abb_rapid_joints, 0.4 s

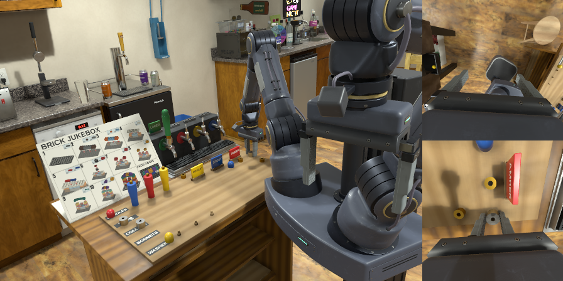R joints 108 21 10 109 -1 30 -120, 1 -576 30, 0 0 -100, 37 -93 1, 31. L joints -18 -5 -21 79 -22 104 17, 330 369 429, 0 0 -100, 42 -91 0, 110. Torso joints 514. Base. Camera 631 677 674, -31 -87 -38, -93 36 -8
T_ROB_R: MoveAbsJ [108.3,20.9,10.5,109.0,-0.6,30.4,-120.2], vmax, fine, tool0;
T_ROB_R: g_MoveTo 31.1;
T_ROB_L: MoveAbsJ [-18.2,-5.2,-21.0,79.0,-22.4,103.9,16.6], vmax, fine, tool0;
T_ROB_L: g_MoveTo 110.0;
Set_torso [513.8];
Set_base [0.0,0.0,0.0];

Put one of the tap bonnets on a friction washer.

T_ROB_R: MoveAbsJ [108.4,20.0,10.7,108.9,-0.7,31.4,-120.7], vmax, fine, tool0;
T_ROB_R: g_MoveTo 17.6;
